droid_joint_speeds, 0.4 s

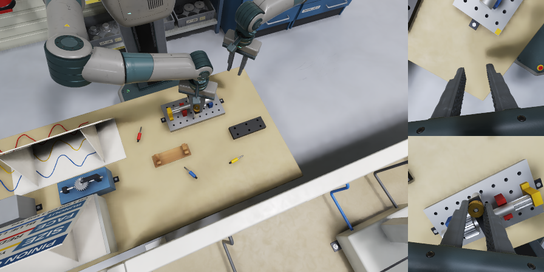R joints 104 8 -110 100 -79 70 -56, 539 54 98, 0 0 -100, -59 -81 0, 26. L joints 95 55 -90 131 -85 92 -154, 458 256 148, 0 0 -100, -77 -64 0, 36. Torso joints 658. Camera 960 -148 942, -32 20 -93, 40 92 6

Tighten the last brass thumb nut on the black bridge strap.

[0.12, -0.05, -0.16, 0.01, 0.10, -0.16, 2.04, 1.00, 0.00, 0.00, 0.00, 0.00, 0.00, 0.00, 0.00, 0.72, 0.001]
